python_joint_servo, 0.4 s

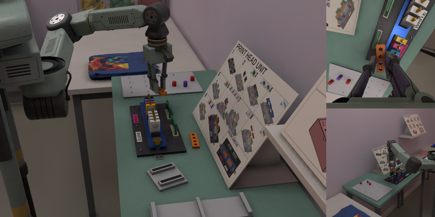R joints -76 105 69 119 67 100 35, 602 89 116, 1 1 -100, -99 -13 -1, 21. Torso joints 621. Base. Camera 182 -994 644, 33 82 -47, 93 -38 -1
arm.servo_j([-1.331, 1.830, 1.202, 2.080, 1.171, 1.748, 0.603])
arm.gripper.move(0.021)
torso.move(0.621)
base.move(0.000, 0.000, 0.000)

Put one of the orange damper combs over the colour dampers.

arm.servo_j([-1.367, 1.833, 1.136, 2.207, 1.095, 1.744, 0.852])
arm.gripper.move(0.012)
